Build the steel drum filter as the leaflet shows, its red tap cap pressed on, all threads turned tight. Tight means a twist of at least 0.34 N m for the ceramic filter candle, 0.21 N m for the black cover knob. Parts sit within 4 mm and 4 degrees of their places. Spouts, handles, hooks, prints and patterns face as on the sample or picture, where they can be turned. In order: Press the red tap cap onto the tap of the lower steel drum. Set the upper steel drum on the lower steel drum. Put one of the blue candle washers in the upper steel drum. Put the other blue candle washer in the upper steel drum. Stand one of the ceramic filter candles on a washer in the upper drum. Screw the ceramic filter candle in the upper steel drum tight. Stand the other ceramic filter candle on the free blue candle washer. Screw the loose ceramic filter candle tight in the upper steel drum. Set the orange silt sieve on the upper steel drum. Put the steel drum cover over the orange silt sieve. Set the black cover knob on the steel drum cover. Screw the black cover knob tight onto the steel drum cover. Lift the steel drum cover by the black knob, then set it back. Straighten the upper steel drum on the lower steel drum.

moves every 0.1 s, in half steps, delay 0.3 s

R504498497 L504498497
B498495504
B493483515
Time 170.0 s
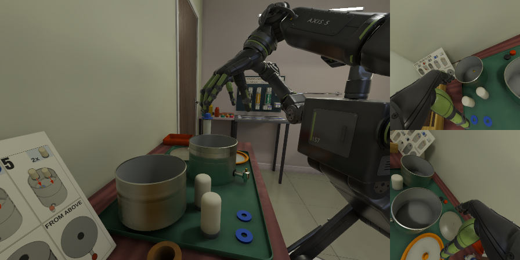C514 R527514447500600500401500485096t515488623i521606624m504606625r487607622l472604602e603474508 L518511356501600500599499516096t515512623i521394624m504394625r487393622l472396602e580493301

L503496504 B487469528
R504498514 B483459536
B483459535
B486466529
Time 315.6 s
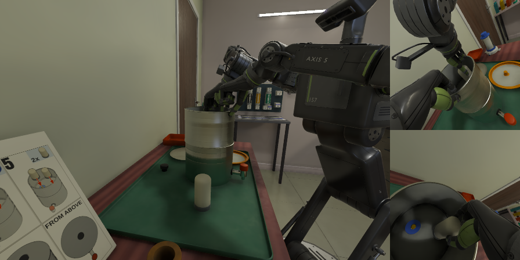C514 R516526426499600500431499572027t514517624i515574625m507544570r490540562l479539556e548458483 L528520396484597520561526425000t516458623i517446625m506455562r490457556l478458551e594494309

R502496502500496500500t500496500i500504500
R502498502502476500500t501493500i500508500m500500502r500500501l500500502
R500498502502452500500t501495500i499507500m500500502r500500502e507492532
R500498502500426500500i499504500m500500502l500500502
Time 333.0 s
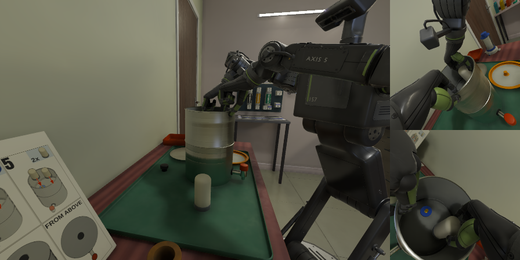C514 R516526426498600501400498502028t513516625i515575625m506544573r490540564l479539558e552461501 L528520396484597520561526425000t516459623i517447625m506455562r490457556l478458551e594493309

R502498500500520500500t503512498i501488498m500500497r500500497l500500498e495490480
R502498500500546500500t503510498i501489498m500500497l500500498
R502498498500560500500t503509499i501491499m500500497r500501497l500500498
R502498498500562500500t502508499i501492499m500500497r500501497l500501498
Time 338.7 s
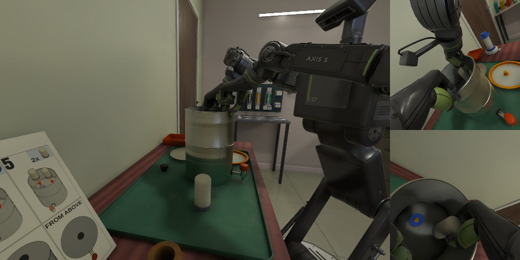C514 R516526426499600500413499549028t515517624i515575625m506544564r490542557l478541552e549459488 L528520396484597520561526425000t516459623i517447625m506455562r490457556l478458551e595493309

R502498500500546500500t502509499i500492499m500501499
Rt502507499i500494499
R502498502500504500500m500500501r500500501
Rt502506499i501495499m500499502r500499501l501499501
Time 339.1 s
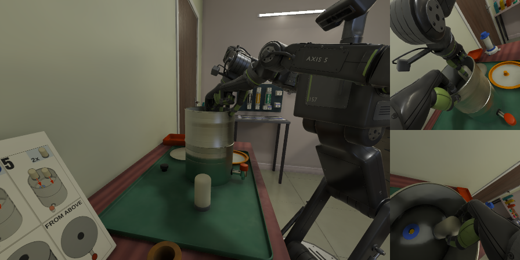C514 R516526426499600500440499580028t515516624i515574625m506545563r490543556l478542551e547459479 L528520396484597520561526425000t516459623i517447625m506455562r490457556l478458551e594493309

Rr500499501
Rt501503500i500498500m500500499
R502498500500498500500t500499500i500501500m500501498r500501499l500501499
Rt500498500i500503500
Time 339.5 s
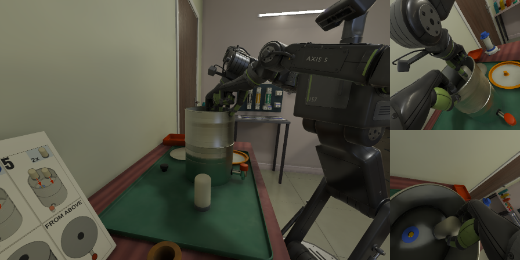C514 R516526426499600500444499583029t515516624i515575625m506544564r490542557l478541552e546460477 L528520396484597520561526425000t516459623i517447625m506455562r490457556l478458551e594493309

R502498500500496500500t500496500i500504500
R500498500500478500500t500493500i500508500m500499504r500499502l500499502e504492512
R500498502500452500500t500496500m500499506r500497504l500499503
R502496502500426500500i500504500m500500506r500497504l501498505
R504498502500406500500m500500506r500497504l500500503e518502580
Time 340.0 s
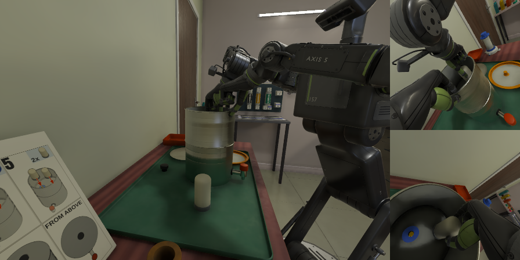C514 R516526426499600501442499582033t515514624i515578625m506545563r490543557l478542551e546460478 L528520396484597520561526425000t516459623i517447625m506455562r490457556l478458551e594493309

R502498502500396500500m500499505r500498503l501498505
R502498502500392500500m500499504r500500502e528518597
R502496500500402502500r500500502
R502498500498418502500t500502500i500498500m500500502r500501503l500500501
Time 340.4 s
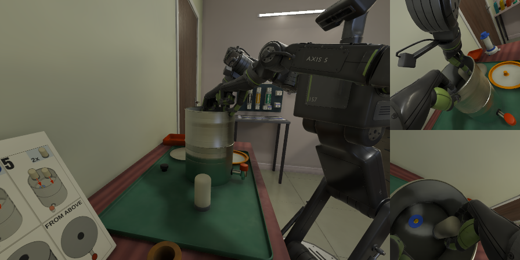C514 R516526426499600501410499543040t515510624i515584625m506545570r490540561l478540556e549458489 L528520396484597520561526425000t516459623i517447625m506455562r490457556l478458551e594493309

R502500500498448500500t500505500i500495500
Rr500501502
Rt500504500i500495500
R502498498500504500500t500504500i500495500
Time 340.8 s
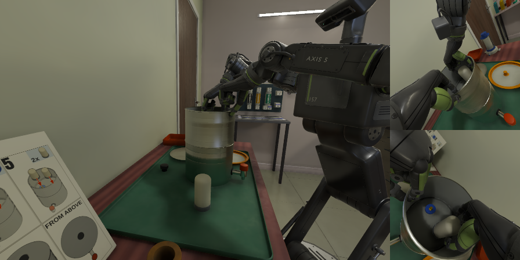C514 R516526427498600501404498473039t515510624i515583625m506544574r490539564l479539559e555463508 L528520396484597520561526425000t516459623i517447625m506455562r490457556l478458551e595493309

R502498498500518500500
R502498500500534500500t500504500i501500500e489484470
R502498500500544500500i501496500m500500499
R502498500500548500500t502509499i501489498m500500497r500500498l500500498
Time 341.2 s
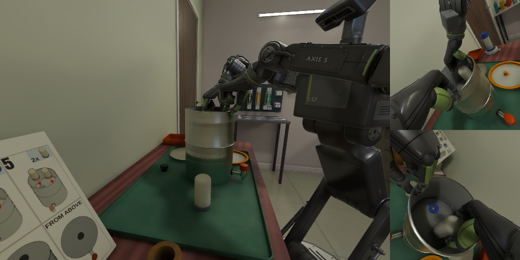C514 R516526427498600500406499466030t515515624i515578625m506544575r490540566l479539560e556464510 L528520396484597520561526425000t516459623i517447625m506455562r490457556l478458551e594493309

R502498498500536500500t503515498i501482497r500500497l501500497
Rt503516497m500500497
Rt504518497i502483497m500500497r500500497l501501497
Rt504516497i502485497m500500497r500500497
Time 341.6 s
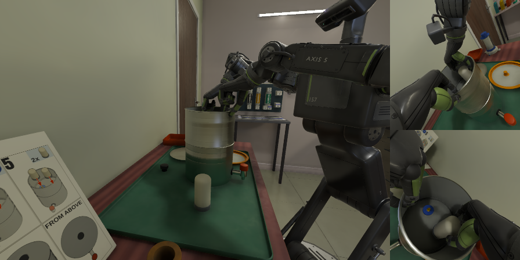C514 R516526427499600500400499494028t513517624i516576625m506544573r490540566l479539559e553461503 L528520396484597520561526425000t516459623i517447625m506455562r490457556l478458551e594493309

R502496500500502500500t504512498i501488498m500500497r500500497l500500498
R502496500500520500500t504511498i501489498m500500497r500500497l500500498
R502498498500544500500t503510499i500490499m500500497l500500498
R502498498500560500500t503510499i501491499m500500497r500501497l500501498e484484438
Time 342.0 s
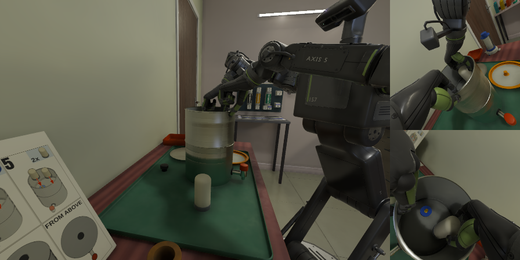C514 R516526427499600500400499501027t514517624i515574625m506544569r490540562l479540555e552461501 L528520396484597520561526425000t516459623i517447625m506455562r490457556l478458551e594493309

R504498498500564500500m500500497l500501498
R504498498500546500500t503508499i501493499
Rt503507500i500494499m500501499r499501499l500501499
Rt503506500i500494499m500501500r499502500l500501500
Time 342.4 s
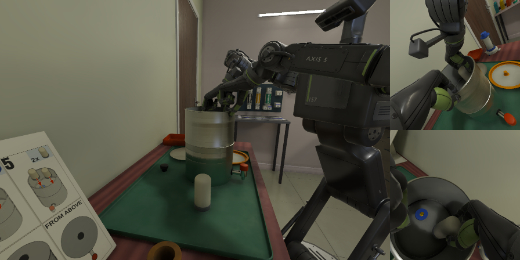C514 R516526427499600500404499529027t514517624i515574626m507544566r491540559l479540553e550459494 L528520396484597520561526425000t516459623i517447625m506455562r490457556l478458551e595493309

Ri500494499m500500501l500500501
R502498500500502500500t503505499i500495499m500500502r500501502l500499502
R502498500500520500500m500500503r500500502
R502498500500544500500t503506499m500500502
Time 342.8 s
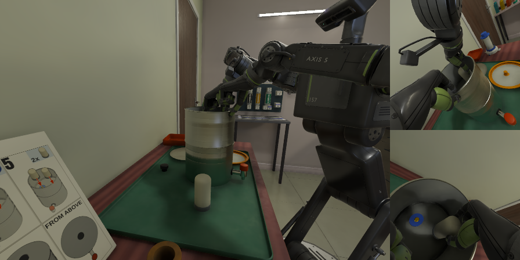C514 R516526426499600500412499547028t514517625i515575626m507544564r490541557l478541552e549458488 L528520395484597520561526425000t516459623i517447625m506455562r490457556l478458551e594493309

R500498500500560500500t502509499i501491499
R500498500500564500500t503514498i502488498m500500498r500500499l501501499
R502498500500546500500i502488498r500501498e493504462
Rt503513498i501489498m500500497r500501497l500501498
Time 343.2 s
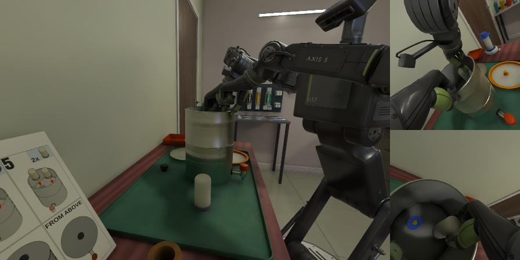C514 R516526426499600500420499560028t515516624i514575625m507544567r490542559l478540553e548459484 L528520396484597520561526425000t516459623i517447625m506455562r490457556l478458551e595493309

Rt503511499i501490499m500501498
hold
Rt502509499i501492499
Rt501504499i500496499
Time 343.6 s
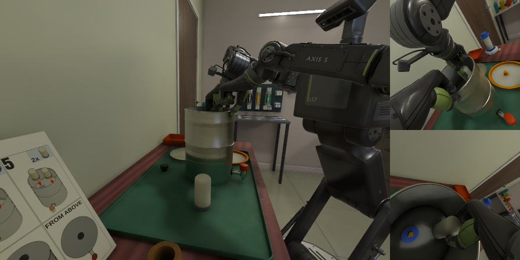C514 R516526426499600500444499583027t515517624i515574625m507544565r490543558l479541552e547459477 L528520395484597520561526425000t516459623i517447625m506455562r490457556l478458551e594493309

Rt500499500i500500499m500499501
R502498502500498500500t500498500i500503500
R502498502500496500500t500496500i500504500
R502498500500478500500t500493500i500509500m500499503r500499502l500500501
R502498500500452500500i500507500m500500506r500497504l501497503
R502496502500424500500t500498500m500499507r500498506l501498505e513492556
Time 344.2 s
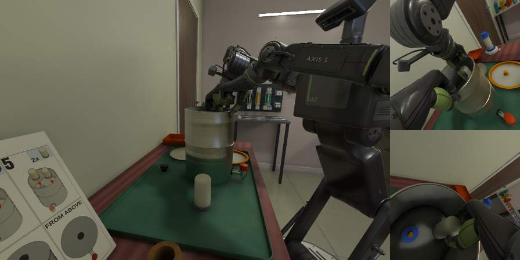C514 R516526426499600500443499582031t515515624i514577625m507544564r490543556l478542551e547459478 L528520396484597520561526425000t516459623i517447625m506455562r490457556l478458551e594493309

R502498502500406500500m500500506r500499504l500499503
R502498502500396500500i501500500m500500504l500500502
R502498502500394500500r500500502l500500502e526522593
R502498502500402502500m500500502r500500502
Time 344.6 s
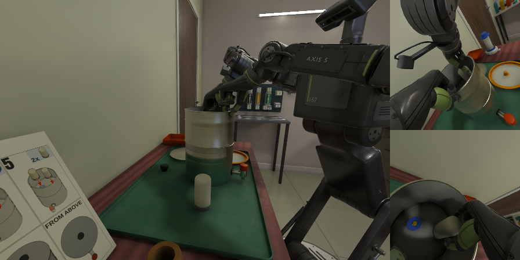C514 R516526426499600500414499551039t515509624i514584625m507543571r490540561l479539555e548458485 L528520396484597520561526425000t516459623i517447625m506455562r490457556l478458551e594493309

R502498500500420502500t500502500i500497500r500500504l501500503
R502498498500448500500t500505500i499495500e517514540
Ri499495500
Rt500504500i500495500
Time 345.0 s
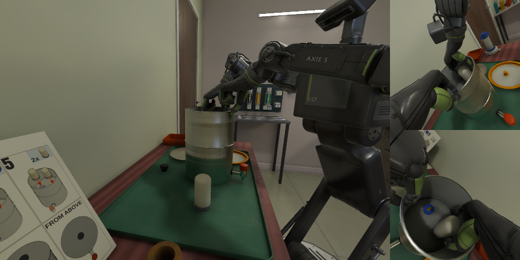C514 R516526427498600501402499480039t515510624i515584625m507543574r490540564l478539557e554462504 L528520396484597520561526425000t516459623i517447625m506455562r490457556l478458551e595493309

R502498500500504500500t500504500i500495500
R502498500500516500500
R502498500500532500500t500504500i500501500
R502498500500546500500t501504500i501495500m500500499r500500499
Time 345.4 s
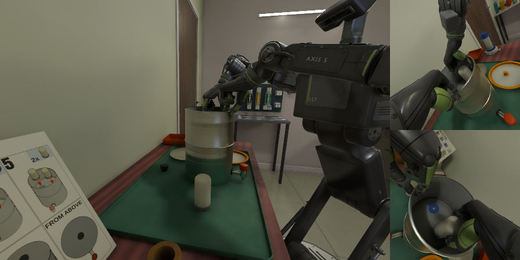C514 R516526426499600501406499465031t515515624i515578625m507543574r490540566l479539559e556464509 L528520396484597520561526425000t516459623i517447625m506455562r490457556l478458551e594493309

R504498498500550500500t502511498i501488498m500500497r500500497l500500498
R504498496500536502500t503516497i502482497
R502498498i502484497m500500497r500500497l501500497
R502498500500504500500t503516498i502484497m500500497r500500497
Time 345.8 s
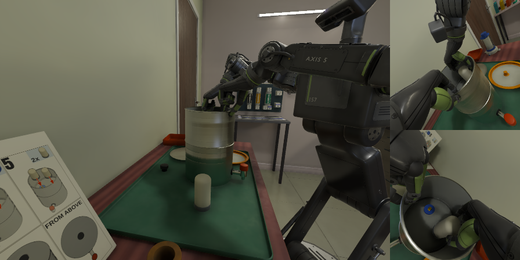C514 R516526427499600501400499490028t513517624i515576625m507543574r490540566l479539559e554462505 L528520396484597520561526425000t516459623i517447625m506455562r490457556l478458551e594493309

R502498500t503514498i501485497m500500497r500500497l501501498
Ri501486497m500500497r500500497l500500498
R502498498500512500500t504519496i502481496m500500497r500500497l500500498e498488488
R502498498500528500500m500500497l500500498
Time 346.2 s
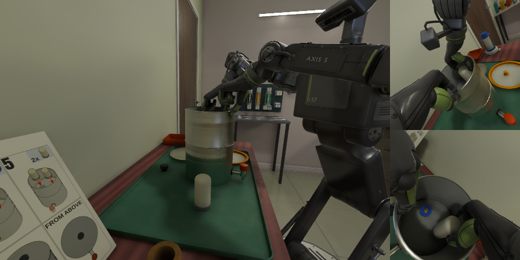C514 R516526427498600500400498502026t513518624i516575625m507544570r490540562l479539556e552462501 L528520396484597520561526425000t516459623i517447625m506455562r490457556l478458551e594493309

R502498498500536500500m500500497r500501497l500501498
R502498498500538500500m500500497l500501498 Lt502472487
R502498498500528500500
R502498500500514500500t504518497i502482496m500501498r499501499l500501499
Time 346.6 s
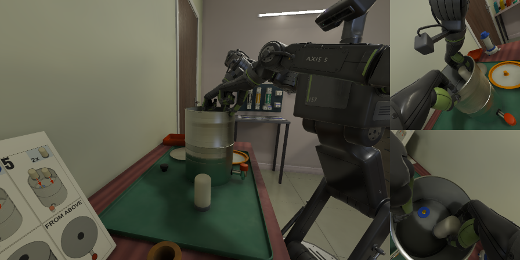C514 R516526427499600500401499515026t513518624i515575625m507544566r490540559l479540553e552460498 L528520396484597520561526425000t516459623i517447625m506455562r490457556l478458551e595493309

hold
hold
R502498500500516500500r500501499
R502498500500532500500
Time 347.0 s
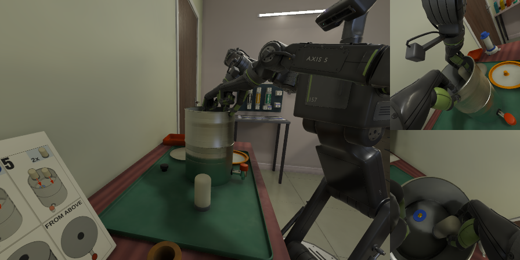C514 R516526426499600500405499531026t513518624i516575625m507544563r490541557l478541552e550459493 L528520395484597520561526425000t516459624i517447625m506455562r490457556l478458551e594493309

R502498498500540502500
R502498500500538502500t503517497i501483497r500501499
R502498500500522500500
R502498500500508500500
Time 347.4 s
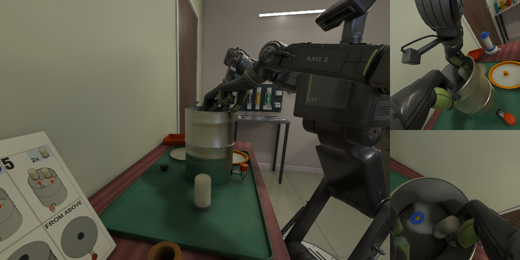C514 R516526426499600500411499545027t513518624i516574625m507545563r490542556l478541551e549459490 L528520396484597520561526425000t516459624i517447625m506455562r490457556l478458551e595493309

Rt505516497i501484496
Rt505515498i501485497
R502498500500504500500t504511499i501489498
R502498500500520500500t501504500i501496500e497494478
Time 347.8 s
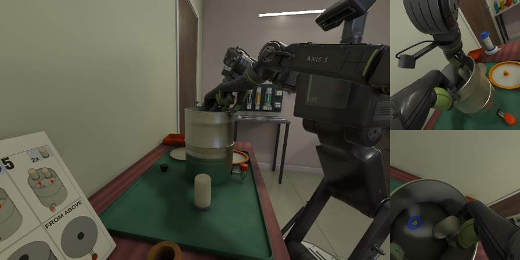C514 R516526426498600500418499557027t512518624i515575626m507545563r490543556l478541551e548459486 L528520396484597520561526425000t516459624i517447625m506455562r490457556l478458551e594493309

R502498500500540500500t500501500i501500500
R502498500500548500500
R502498500500546500500t502501500i499500500
R502498500500528500500t506503500i499499500m500499511r500497510l501498508
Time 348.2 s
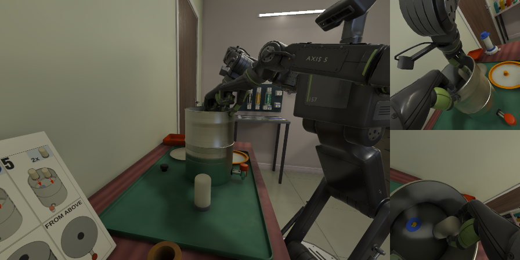C514 R516526426499600500424499565028t511517624i516575626m507545563r490543556l478541551e548459484 L528520396484597520561526425000t516459624i517447625m506455562r490457556l478458551e594493309

Rt506507500i500494499r500497509
R502498502500502500500t505512499i501489498m500500505r500499505l500499504
Rt503513498i501487497m500500497r500500497l500500498
Rt502510499i501491499m500500498r500500498l501500498
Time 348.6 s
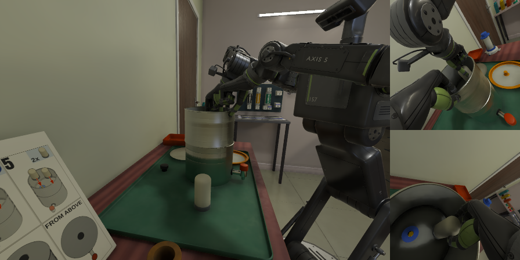C514 R516526426499600500443499582028t511517624i515576626m507543568r490541561l479540555e546460478 L528520396484597520561526425000t516459624i517447625m506455562r490457556l478458551e594493309

R500498500t501503500i500498500m500500501r500500501l501500501 Lt503472486
R500498500500498500500t500499500i500502500m500500503r500500502l500500502
Rt500497500i500504500r500500502
R502498502500492500500t500495500i500505500
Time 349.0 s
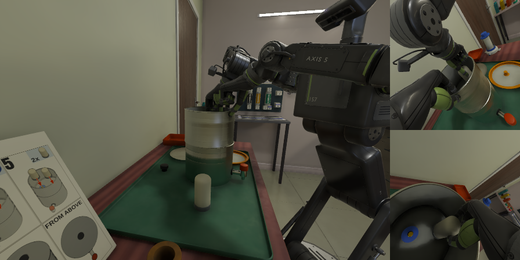C514 R516526426499600500444499583026t511517624i515574625m507543569r490540562l479539556e546460477 L528520396484597520561526425000t516459624i517447625m506455562r490457556l478458551e594493309

R502498502500470500500t503492500i500507500m500500501r500500502l500500501
R502498500500444500500t503495500m500500502l501500502e509492540
R502498500500418500500t503498500
R502498502500402500500r500500501l501500502
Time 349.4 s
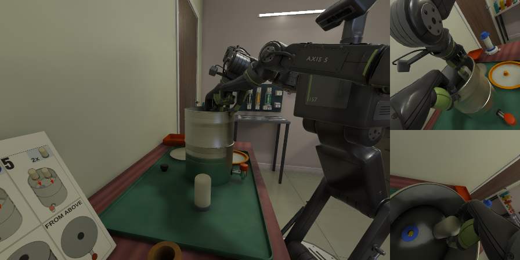C514 R516526426499600501439499579033t511513624i515579625m507543572r490540564l478539558e546460478 L528520396484597520561526425000t516459624i517447625m506455562r490457556l478458551e594493309

R502498502500394500500l500500501e527510599
R502498502498396500500t501500500
R502498500498408500500
R502498500500426502500t501505500i500495500e524522561
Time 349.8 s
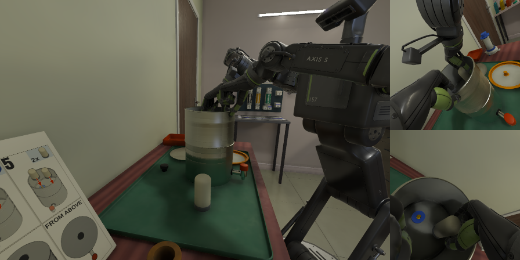C514 R516526426499600501404499528038t514510624i515583625m507543574r490540566l479539560e549459491 L528520396484597520561526425000t516459624i517447625m506455562r490457556l478458551e594493309

R502498500500456502500t500505500
R502498498i500495500
R502498498500502500500t500504500i500495500
R502498498500508500500
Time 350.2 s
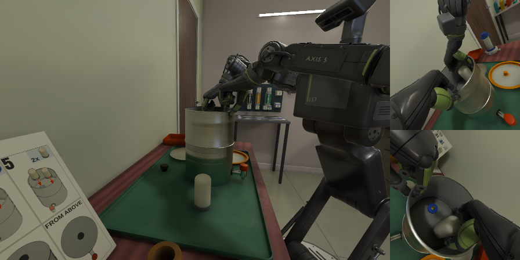C514 R516526427498600501406499467035t515512624i515581625m507543574r490540566l479539560e555464508 L528520396484597520561526425000t516459624i517447625m506455562r490457556l478458551e594493309

R502498500500522500500t500503500i499500500
R502498500500536500500i500497500l500500499
R504498498500546500500t501509499i501490499m500500498r500500498l500500498
R502498498498548500500t502515497i502484497m500500497r500500497l501500497e485484456
